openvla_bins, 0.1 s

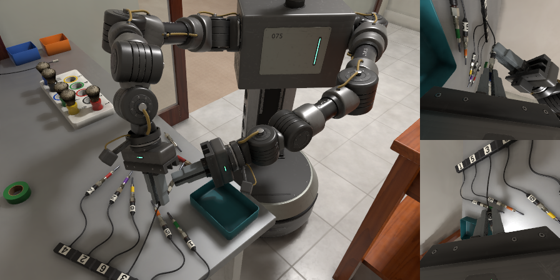R -106 124 690, 18 93 33, -84 -3 55, 10. L -72 87 730, -93 36 -7, -21 -70 -68, 7. Camera 645, 0 -74 -67

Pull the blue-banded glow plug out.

128 128 128 128 128 128 0 129 126 130 128 128 128 1
